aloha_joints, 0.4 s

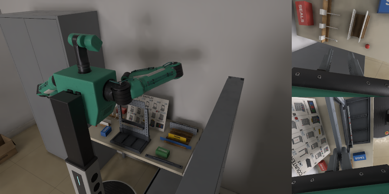R joints 97 28 -107 131 78 -78 15, 404 -68 392, 15 0 -99, -99 0 -15, 7. L joints 10 64 -44 121 34 -64 -38, 447 350 185, 35 -1 -94, -94 2 -35, 36. Torso joints 871. Base. Camera -706 -856 1149, 76 44 -48, 49 -87 -4
[0.175, 1.123, -0.773, 2.109, 0.596, -1.124, -0.667, 0.33, 1.695, 0.496, -1.859, 2.294, 1.353, -1.365, 0.259, 0.07, 0.871, 0.000, 0.000, 0.000]

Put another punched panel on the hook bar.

[0.175, 1.123, -0.773, 2.109, 0.596, -1.124, -0.667, 0.33, 1.675, 0.506, -1.842, 2.236, 1.449, -1.347, 0.171, 0.00, 0.871, 0.000, 0.000, 0.000]
